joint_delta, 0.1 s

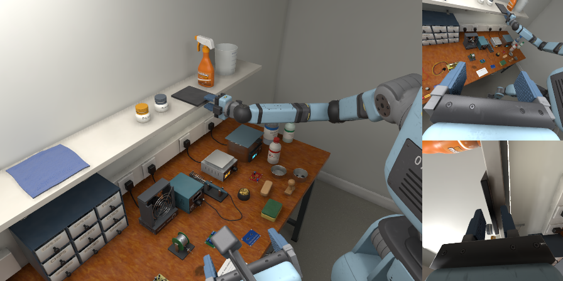R joints -17 53 17 102 -32 -45 -4, 516 -768 425, 70 -71 0, 0 0 -100, 32. L joints 54 31 -34 105 -79 72 -16, 585 104 632, 3 -92 -39, -96 -14 25, 94. Torso joints 542. Camera 676 347 1027, -13 -80 -58, -99 15 1

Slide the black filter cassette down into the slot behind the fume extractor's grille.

R503502499498502501499500
